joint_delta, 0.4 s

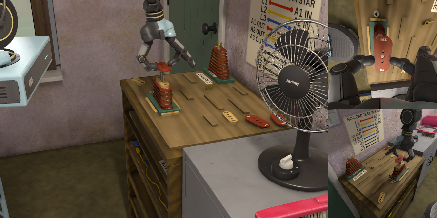R joints -58 34 -24 121 30 22 -2, 529 351 163, 13 5 -99, 97 22 14, 36, tips 0 -31 157, 30 105 172, 0 29 160, -30 101 174. Torso joints 645. Camera 443 -1026 642, 6 90 -42, 100 -7 -1

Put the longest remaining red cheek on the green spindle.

R509510512501508487492485t500502499i500506496m500496498r500500500
